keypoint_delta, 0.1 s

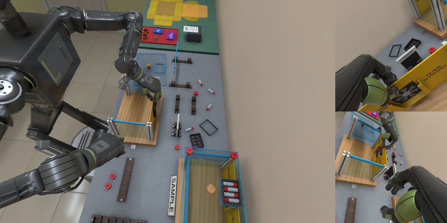R -170 580 215, 4 100 8, 51 -9 86, 32, tips 16 23 124, 24 71 126, 6 70 125, -10 40 66, -21 39 60. L -50 702 534, 7 100 -3, -98 8 19, 0, tips 16 -39 124, 24 -53 125, 9 -51 125, -10 -43 56, -22 -42 51. Base. Camera 892, 2 83 55, 100 -3 0

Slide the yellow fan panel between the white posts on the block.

R500500500498500496502500504t500499500m500501500r500500499l500500500 L500509500499499500499499500t501480492i498507497m497512493r500500500l501500500 B500500500
